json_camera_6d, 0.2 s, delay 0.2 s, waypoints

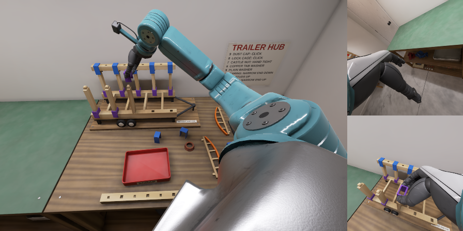R -171 -163 584, -54 69 48, 0 -57 82, 27, tips 14 25 124, 21 66 125, 4 68 125. L -563 332 117, 0 73 69, 81 40 -42, 96, tips 15 12 123, 21 -106 124, 4 -106 125. Base. Head -54 44. Camera 563, 0 -72 -69
{"right": {"position": [-0.171, -0.163, 0.584], "rotation": [-0.839, -0.446, -0.313, -0.001, -0.573, 0.819], "gripper": 0.027, "thumb": [0.014, 0.025, 0.124], "index": [0.021, 0.066, 0.125], "middle": [0.004, 0.068, 0.125]}, "left": {"position": [-0.563, 0.332, 0.117], "rotation": [0.582, -0.559, 0.590, 0.813, 0.400, -0.422], "gripper": 0.096, "thumb": [0.015, 0.012, 0.123], "index": [0.021, -0.106, 0.124], "middle": [0.004, -0.106, 0.125]}, "base": [0.000, 0.000, 0.000], "head": [-0.949, 0.760]}

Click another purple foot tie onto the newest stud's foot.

{"right": {"position": [-0.179, -0.149, 0.590], "rotation": [-0.822, -0.450, -0.350, -0.041, -0.566, 0.823], "gripper": 0.012, "thumb": [0.015, 0.044, 0.119], "index": [0.021, 0.053, 0.122], "middle": [0.004, 0.061, 0.123]}, "left": {"position": [-0.562, 0.332, 0.117], "rotation": [0.582, -0.560, 0.590, 0.813, 0.400, -0.422], "gripper": 0.096, "thumb": [0.015, 0.012, 0.123], "index": [0.021, -0.106, 0.124], "middle": [0.004, -0.106, 0.125]}, "base": [0.000, 0.000, 0.000], "head": [-0.949, 0.760]}
